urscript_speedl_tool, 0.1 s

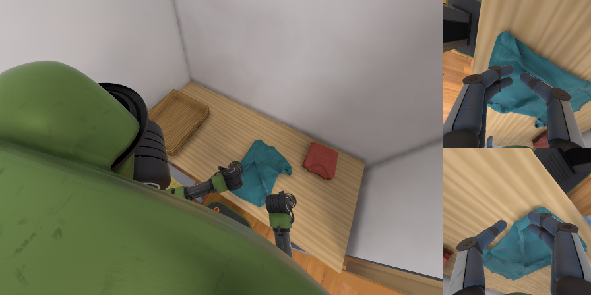R 286 825 94, 1 100 4, -97 2 -24, 35, tips 0 -27 145, 12 26 147, -12 26 147. L 71 824 237, 4 100 2, 26 -3 97, 10, tips 0 13 143, 12 -14 145, -12 -14 145. Base. Camera 924, 0 89 45, 100 0 0

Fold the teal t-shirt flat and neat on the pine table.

speedl(in_tool([-0.019, 0.066, 0.044, 0.00, 0.00, 0.00]), a=5) # right
rq_move(183) # right
set_thumb([0.000, 0.000, 0.000]) # right
set_index([0.000, 0.000, 0.000]) # right
set_middle([0.000, 0.000, 0.000]) # right
speedl(in_tool([0.006, -0.040, 0.033, 0.06, -0.01, 0.22]), a=5) # left
rq_move(212) # left
set_thumb([0.000, 0.000, 0.000]) # left
set_index([0.000, 0.000, 0.000]) # left
set_middle([0.000, 0.000, 0.000]) # left
set_base([0.000, 0.000, 0.00])
